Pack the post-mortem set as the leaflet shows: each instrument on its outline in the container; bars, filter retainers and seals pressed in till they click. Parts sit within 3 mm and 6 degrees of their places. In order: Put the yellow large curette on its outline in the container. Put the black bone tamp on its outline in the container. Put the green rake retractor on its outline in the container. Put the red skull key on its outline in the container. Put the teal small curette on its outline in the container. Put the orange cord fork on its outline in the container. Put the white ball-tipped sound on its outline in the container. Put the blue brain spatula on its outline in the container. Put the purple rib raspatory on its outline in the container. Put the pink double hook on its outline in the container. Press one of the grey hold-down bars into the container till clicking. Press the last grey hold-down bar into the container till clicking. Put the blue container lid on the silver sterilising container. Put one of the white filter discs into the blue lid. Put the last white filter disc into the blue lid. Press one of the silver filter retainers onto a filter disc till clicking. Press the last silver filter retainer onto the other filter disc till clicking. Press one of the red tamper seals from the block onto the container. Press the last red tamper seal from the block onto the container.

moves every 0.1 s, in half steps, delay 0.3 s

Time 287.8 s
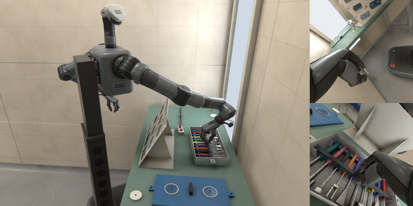C524 R576687536499600500400499504006t517536623i525558624m506558624r487541558e529601509 L407694661499600500406499535019t517471623i525435624m506436624r487460567e346599610

R500502500r500501499
R500508500r500501499
R500514500
R500522500
R500528500500502500500t504527488i499487495m500486493r500501500
R499530498t504529487
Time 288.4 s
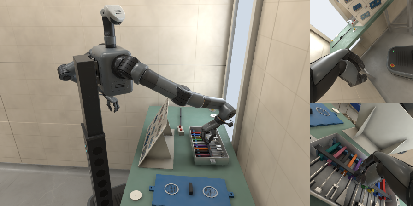C524 R576688536499600500400499504006t517536623i525558624m506558624r486542556e529602510 L407694661500600500406499535019t517471623i525435624m506436624r487460567e346598610

R499530498t504531486i499486494m500485493 L506498499
Rt505533484i499485493m500484492
R500528500i499484493
R500518500t505534483m500483492
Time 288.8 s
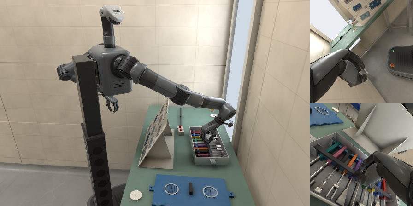C524 R576688536500600500400500504005t516536623i525558624m506558624r486543556e529602512 L407694661500600500406500535019t517471623i525435624m506436624r487460567e346599610

R497508499t506536481i499482493m500482491
R498502501
R498498501i499483493
R498496501t505534483m500483491
Rt505532484i499484493
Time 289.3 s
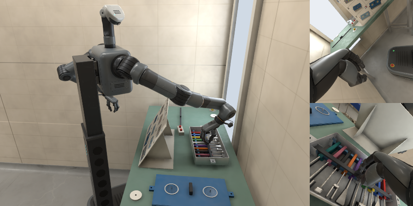C524 R576688536500600500400500504005t516536623i525558624m506558624r486543556e529602509 L408694661499600500406499535019t517471623i525435624m506436624r487460567e346599610

Rt505530486i499485494m500485493
Rt504529487i499486495
Rt504528487m500486493
Rt504527488i499487495m500486493
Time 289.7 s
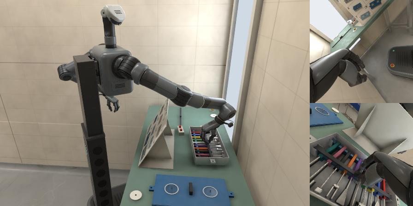C524 R576687536499600500400499505006t516536623i525558624m506559624r486543556e529602509 L408694661499600500406499535019t517471623i525435624m506436624r487460567e346598610

Rt504525490i499488495m500487494
R498496501t504524490i499489495m500488494
hold
R500496500t503523491i499490496
Rt503526489i499488496m500487494
Rt504528488i499487495m500486493
hold
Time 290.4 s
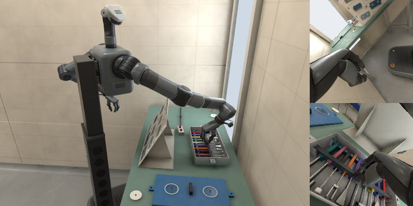C524 R576687536499600500400499504007t516535623i525559624m506559625r486543556e529602509 L408694661499600500406499535019t517471623i525435624m506436624r487460567e346598610

Rt503521492i499490496m500489495
Rt501507498i500497499m500496499
R498498501t500499500i500501500m500501500
R498500501t500499500i500501500m500501500
Rt500499500i500502500m500502500
R500498500t500498500i500502500m500502500
R500494500t500496500i500504500m500504500r500499502
R500480500t500496500r500499505
R499466498r500499505
